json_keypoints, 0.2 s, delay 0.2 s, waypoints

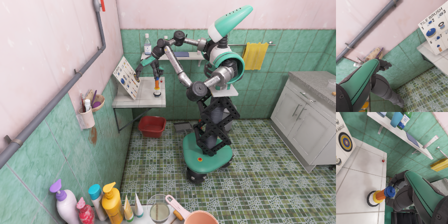R 493 -154 1005, 2 -1 -100, -37 -93 0, 30, tips 16 24 124, 24 69 125, 6 68 124, -10 43 56, -22 41 51. L 538 203 1195, 0 0 -100, -100 0 0, 96, tips 15 12 123, 21 -106 124, 4 -106 125, -13 -107 122, -28 -104 102. Base. Camera 435 1240 1660, -2 -81 -59, -100 2 1
{"right": {"points": [490.3, -151.9, 1125.1, 502.2, -130.2, 1005.0, 483.6, -176.8, 1005.2], "thumb": [15.6, 23.6, 123.7], "index": [24.2, 69.3, 125.2], "middle": [6.1, 68.1, 124.4], "ring": [-10.4, 43.1, 56.2], "little": [-21.8, 41.4, 51.2]}, "left": {"points": [538.0, 203.5, 1315.1, 479.6, 203.4, 1195.3, 595.6, 203.4, 1194.9], "thumb": [15.1, 12.0, 123.1], "index": [21.1, -105.7, 124.2], "middle": [4.0, -106.2, 125.3], "ring": [-12.5, -106.9, 121.5], "little": [-28.1, -104.4, 102.2]}, "base": [0.0, 0.0, 0.000]}

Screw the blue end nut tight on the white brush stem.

{"right": {"points": [489.9, -153.5, 1125.7, 479.4, -124.9, 1005.6, 507.6, -179.8, 1005.9], "thumb": [15.5, 16.2, 123.8], "index": [24.1, 77.6, 125.4], "middle": [6.1, 76.4, 124.5], "ring": [-10.4, 42.1, 58.2], "little": [-21.8, 40.4, 53.2]}, "left": {"points": [537.5, 202.8, 1315.5, 479.3, 202.8, 1195.6, 595.3, 202.8, 1195.3]}, "base": [-0.2, -0.2, 0.000]}
